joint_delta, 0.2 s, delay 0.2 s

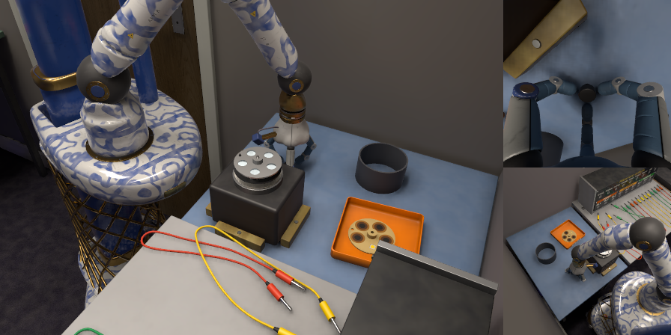R joints -49 34 1 116 -2 30 -83, 323 314 776, 0 -1 -100, -71 70 0, 36, tips 0 -26 133, 23 13 132, -22 13 133. Torso joints 474. Base. Camera 921 -311 1516, -58 49 -65, 65 76 -1

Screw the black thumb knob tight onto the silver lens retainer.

R500516500501498482503501i500500500m500500500 B500500500
